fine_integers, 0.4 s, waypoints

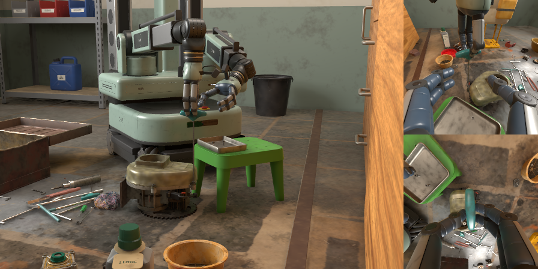R 655 -232 340, 2 -3 -100, 79 -62 3, 10, tips 0 -14 145, 12 13 146, -12 12 147. L 598 -134 344, 43 -81 -41, -88 -47 -1, 60, tips 0 39 145, 12 -38 147, -12 -38 146. Camera 1989 -900 585, -87 45 -21, 46 89 0
65497,-23206,33989,27898,13596,22,960,0,-1405,14470,1151,1283,14614,-1151,1246,14658,59837,-13384,34440,19233,-11656,12561,6009,0,3920,14545,1152,-3818,14659,-1151,-3780,14636

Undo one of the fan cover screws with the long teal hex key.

65452,-23259,34316,27901,13601,5,0,0,1449,12836,1152,-1003,13436,-1152,-1129,13472,59849,-13368,34428,19237,-11656,12562,6034,0,3903,14485,1151,-3854,14632,-1152,-3835,14628
